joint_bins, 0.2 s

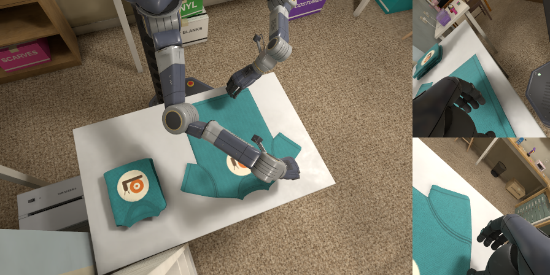R joints 43 61 -53 48 75 -72 -62, 628 -333 61, 5 -4 -100, 64 77 0, 46, tips 15 16 124, 21 77 126, 4 78 125, -12 78 122, -28 80 109. L joints 10 58 -78 84 89 -79 -62, 334 -88 61, 0 0 -100, 64 77 0, 46, tips 15 -17 124, 21 -77 125, 4 -78 125, -12 -78 121, -27 -80 109. Torso joints 566. Base. Camera 478 -675 922, -16 35 -92, 87 50 4

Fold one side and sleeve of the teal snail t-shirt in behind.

129 125 128 128 127 130 126 121 128 128 128 128 128 128 128 128 128 128 128 128 128 128 128 128 128 124 127 128 132 126 122 128 128 128 128 128 128 128 128 128 128 128 128 128 128 128 129 128 128 128
